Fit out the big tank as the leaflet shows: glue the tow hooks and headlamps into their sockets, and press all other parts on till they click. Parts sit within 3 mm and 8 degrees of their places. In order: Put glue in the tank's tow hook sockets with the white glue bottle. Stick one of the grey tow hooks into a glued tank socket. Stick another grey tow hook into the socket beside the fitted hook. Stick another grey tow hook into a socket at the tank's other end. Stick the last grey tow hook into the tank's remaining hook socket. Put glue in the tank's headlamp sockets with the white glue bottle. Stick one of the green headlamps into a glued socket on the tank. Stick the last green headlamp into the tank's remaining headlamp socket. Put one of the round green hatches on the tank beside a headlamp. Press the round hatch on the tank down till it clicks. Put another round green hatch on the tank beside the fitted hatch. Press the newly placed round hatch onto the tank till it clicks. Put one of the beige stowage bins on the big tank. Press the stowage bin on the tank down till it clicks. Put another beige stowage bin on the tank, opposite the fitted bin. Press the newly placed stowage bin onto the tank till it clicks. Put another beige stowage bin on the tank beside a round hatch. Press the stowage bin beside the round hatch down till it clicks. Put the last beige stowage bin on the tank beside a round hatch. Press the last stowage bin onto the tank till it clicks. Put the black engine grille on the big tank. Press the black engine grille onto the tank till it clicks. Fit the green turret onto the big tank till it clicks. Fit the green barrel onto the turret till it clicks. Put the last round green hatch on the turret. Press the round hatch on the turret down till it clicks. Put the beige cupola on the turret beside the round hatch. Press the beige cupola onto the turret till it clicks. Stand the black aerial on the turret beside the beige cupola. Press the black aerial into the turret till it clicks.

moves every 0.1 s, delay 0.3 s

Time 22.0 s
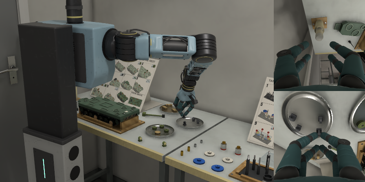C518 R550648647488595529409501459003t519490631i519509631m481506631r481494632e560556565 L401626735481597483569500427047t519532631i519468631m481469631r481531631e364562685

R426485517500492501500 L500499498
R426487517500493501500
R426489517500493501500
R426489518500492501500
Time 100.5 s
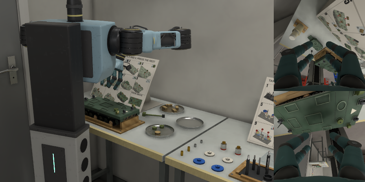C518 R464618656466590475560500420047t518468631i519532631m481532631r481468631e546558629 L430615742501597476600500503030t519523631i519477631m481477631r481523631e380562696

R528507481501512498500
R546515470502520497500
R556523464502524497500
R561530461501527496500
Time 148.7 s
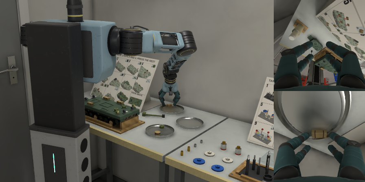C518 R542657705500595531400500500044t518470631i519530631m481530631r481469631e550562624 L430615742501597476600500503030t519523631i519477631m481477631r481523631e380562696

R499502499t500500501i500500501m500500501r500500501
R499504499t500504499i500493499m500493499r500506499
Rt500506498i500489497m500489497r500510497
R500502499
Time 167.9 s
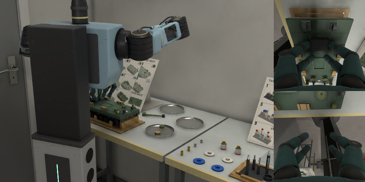C518 R458619624479595477575500434048t518468631i519532631m481532631r481468631e541545621 L447641671509599492566500575040t519528631i519472631m481481630r481520629e367574668

L500501499t500499500i500501500m500501500r500499500
Lt500501500i500499500
Lt500503500i500497500m500499500r500501500
L500499499t500505500i500495500m500496500r500504500
L500495499t500509500i500491500m500488501r500512501
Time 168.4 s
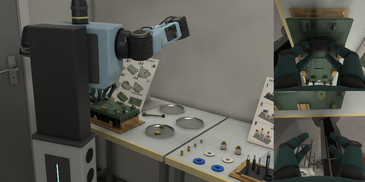C518 R458619624479595477575500434048t518468631i519532631m481532631r481468631e541545621 L447641671509599492566500575041t519529631i519471631m481477630r481523630e367574668

L501491499t500505500i500495500
L503488501m500491501r500509501
L506488504m500495500r500505500
L512491511499500499500
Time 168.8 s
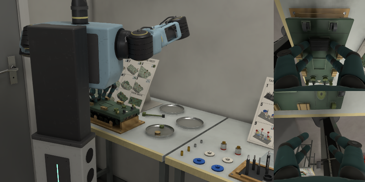C518 R458619624479595477575500434048t518468631i519532631m481532631r481468631e541545621 L447641671509599492566500575051t519534631i519467631m481473631r481527631e366574668

L517495517
L516500516
L511504510
L505507504
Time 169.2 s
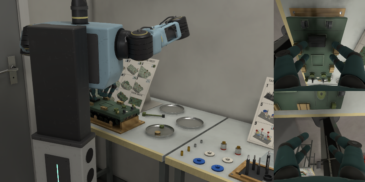C518 R458619624479595477575500434048t518468631i519532631m481532631r481468631e541545621 L448638672509599492566500575056t519536631i519464631m481465631r481535631e368573669

L501509500
L500510499
L499512499
L500511499
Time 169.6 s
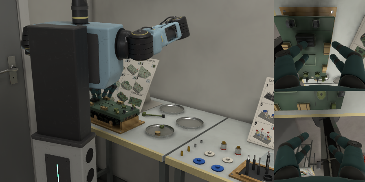C518 R458619624479595477575500434048t518468631i519532631m481532631r481468631e541545621 L453638677510599491566501575056t519536631i519464631m481464631r481536631e372574671

L500509499
L500501500i500500502
L499494499i500500503
L499493499
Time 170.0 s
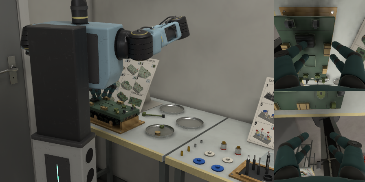C518 R458619623479595477575500434048t518468631i519532631m481532631r481468631e541545621 L453639677508599491566502575056t519536631i519464629m481464631r481536631e374575671

L499494499
Li500501500
Li500500499
L500499499500500499500
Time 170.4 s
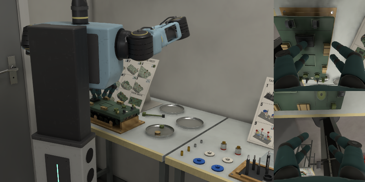C518 R458619624479595477575500433048t518468631i519532631m481532631r481468631e541545621 L453638677509599491566501575056t519536631i519464632m481464631r481536631e373574671

hold
hold
R511500509498507502500 L493494507501501501500t500506500i500494500m500494500r500506500
R523501521496514505500 L485490517502503502500t500512500i500487500m500487500r500513500
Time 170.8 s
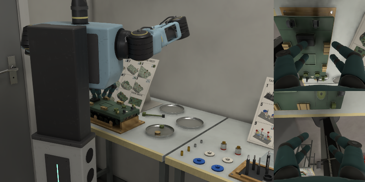C518 R458619624479595477575500434048t518468631i519532631m481532631r481468631e541545621 L453638677510599491566500575056t519536631i519464631m481464631r481536631e372574671

R537506534493523508500 L474495532503505503500
R546512542492528510500 L466505542504507504500
R550517547493532512500 L460515549504509505500
R551520548494533513500 L458521550505509505500
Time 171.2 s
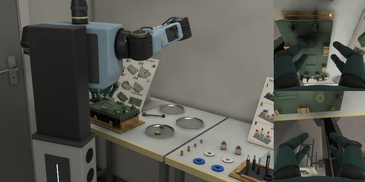C518 R461619627475594476570500428048t518468631i519532631m481532631r481468631e545547618 L450636680510599492567500575066t519542631i519459631m481459631r481541631e371573670

R551523547495532513500 L460524547505508504500t500501500
R551526546497532513500 L464525542505507503500
R550529546499531513500 L471522532504506503500
R548533544500531513500e505524485 L480519522503504502500
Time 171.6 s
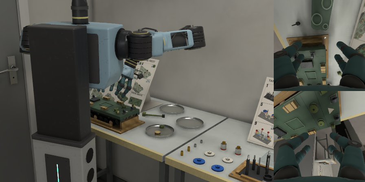C518 R477623643454587480540500408048t518468631i519532631m481532631r481468631e558555605 L438640696504600495574500568080t519548631i519451631m481452631r481548631e366571669

R544537541501529512500 L490511511
R538540535502525510500 L496505504
R527538525502518507500
R516531515502512504500
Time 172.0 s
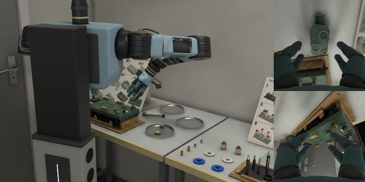C518 R494633660436577498503500400048t518468631i519532631m481532631r481468631e562564597 L427648709501600499579500562081t519549631i519451631m481451631r481549631e365573668

R506520506
hold
hold
R498499499500500500500
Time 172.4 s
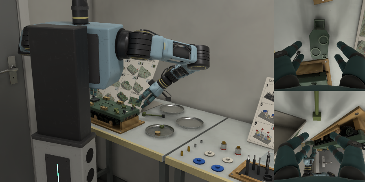C518 R505646671430570515479499402048t518468631i519532631m481532631r481468631e560573596 L426649710500600500579500562081t519549631i519451631m481451631r481549631e365573668

hold
R499499500
hold
hold
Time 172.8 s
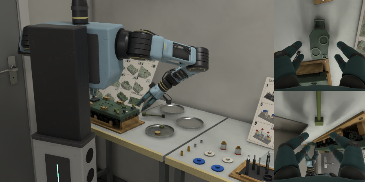C518 R506649671430570517477500403048t518468631i519532631m481532631r481468631e560574596 L426649710500600500579500562081t519549631i519451631m481451631r481549631e365573668

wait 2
L500510499t500489500i500512500m500512500r500488500e506502502
L500519499e507505501
L500524499t500489500i500511500m500511500r500488500
L499521499t500489500i500511500m500511500r500488500
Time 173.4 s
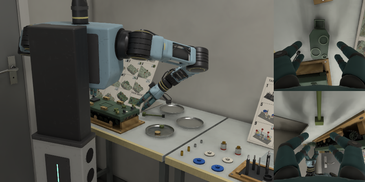C518 R506649671430569517477500403048t518468631i519532631m481532631r481468631e560574596 L426649710500600500579500562081t519549631i519451631m481451631r481549631e365573668

L500514498t500496499i500507499m500507499r500493499
Lt500484497i500524495m500524495r500476495
Lt500473491i500542484m500542484r500459484
R500500499 Lt500465487i500550475m500551475r500450475
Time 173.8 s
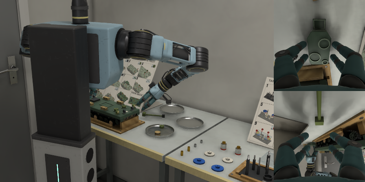C518 R506649671430569517477500403048t518468631i519532631m481532631r481468631e560574596 L426657710500600499579500562055t519535632i519464631m481464631r481535631e367575668

Lt500467488i500549476m500549476r500451476
Lt500470489i500547478m500547478r500454478
Lt500471490i500545480m500545480r500456480
L499499499t500473491i500543481m500543481r500458481
L500486498501502500500i500542482m500542482r500459482
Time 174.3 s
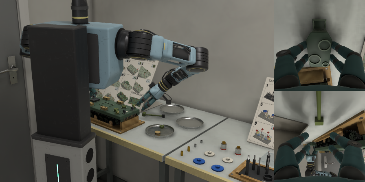C518 R506649671430569517477500403048t518468631i519532631m481532631r481468631e560574596 L426658710500600500579500562049t519532630i519467631m481467631r481532631e367576668

L501471496501505500500t500474492i500542483m500542483r500459483
L506453489501516500500i500541483r500460483
L511446482500528500500
L516449475500540501500m500541483
L519459471499547501500
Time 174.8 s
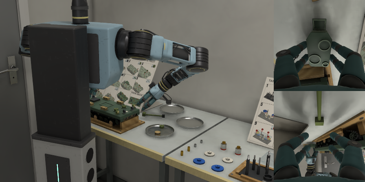C518 R506649671430569516477500403048t518468631i519532631m481532631r481468631e560574596 L426652709500600501581499559049t519532630i519467631m481467631r481532631e366574668

L520470469499550501500
L520477468499552500500
L520483468499553500500
L520487467499553500500e511492506
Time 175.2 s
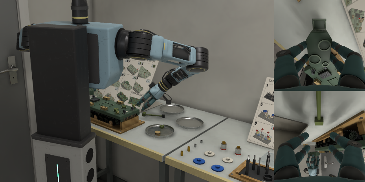C518 R506649671430569517477500403048t518468631i519532631m481532631r481468631e560574596 L432636701500600501599500515049t519532630i519467631m481467631r481532631e363568669

L521491468499552500500e512495506
L521493468500552500500e514496506
L521496468500552500500
L520498467500552500500
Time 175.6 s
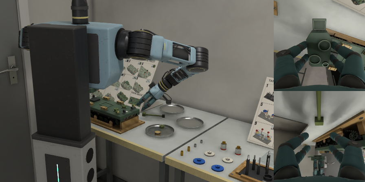C518 R506649671430569517477500403048t518468631i519532631m481532631r481468631e560574596 L439630690500600500588500453049t519532630i519467631m481467631r481532631e365566670

L520501468499552500500
L520502468499552500500
L520504468500552500500
L520506468500552500500
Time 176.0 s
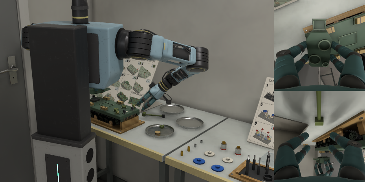C518 R506649671430569517477500403048t518468631i519532631m481532631r481468631e560574596 L447629679500600501542501409049t519532630i519467631m481467631r481532631e370565672

L520509468500551500500
L519512470499549500500
L516515475499541500500t500475493i500541484r500461484
L511517481500531500500
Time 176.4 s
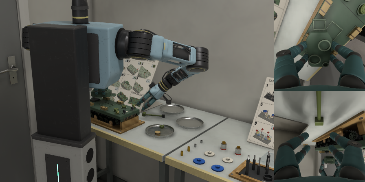C518 R506649671430569517477500403048t518468631i519532631m481532631r481468631e560574596 L454631668500600501480501402049t519532630i519467631m481467631r481532631e377566674

L506512489500518499500
hold
hold
hold
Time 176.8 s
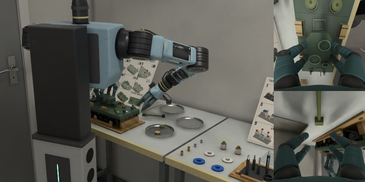C518 R506649671430569517477500403048t518468631i519532631m481532631r481468631e560574596 L459636660499600500437500422049t519532630i519467631m481467631r481532631e386568675

L499499499
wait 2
L499499499501500501500
L498500499
L499501499501500501500
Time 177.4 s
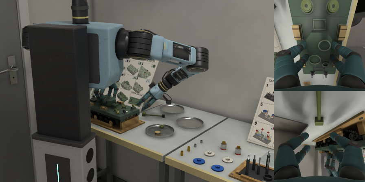C518 R506649671430569517477500403048t518468631i519532631m481532631r481468631e560574596 L460637659500600500434500425049t519532630i519467631m481467631r481532631e386568675

L499503499
L499504499
L499505499
L499506499
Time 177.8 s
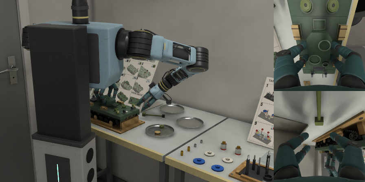C518 R506649671430569517477500403048t518468631i519532631m481532631r481468631e560574596 L460637659499600501434500425049t519532630i519467631m481467631r481532631e387568675

L499508499
L500511499
L500513499
hold
